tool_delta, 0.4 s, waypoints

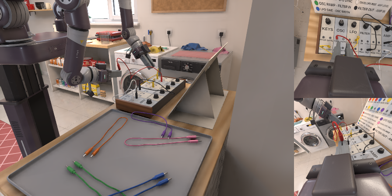R -142 263 853, 68 20 71, 72 0 -69, 2. L 14 285 1044, 54 76 -37, -58 1 -81, 18. Base. Camera 1286, -1 42 91, 100 3 0

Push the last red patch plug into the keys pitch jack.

R500501500500500500498 L513644424492499507512 B500500500
